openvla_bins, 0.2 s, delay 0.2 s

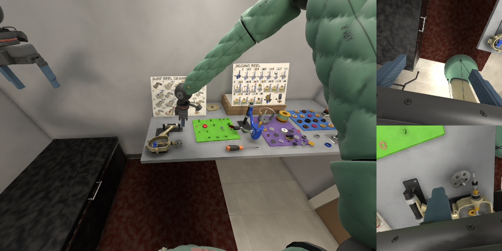R -31 -6 766, -4 76 65, 3 66 -75, 0. L -533 -145 456, 0 75 66, 100 -4 5, 110. Base. Head -4 41. Camera 1426, 0 -75 -66

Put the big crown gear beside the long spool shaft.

126 141 134 119 82 134 142 128 128 128 128 128 128 255 128 128 128 128 128
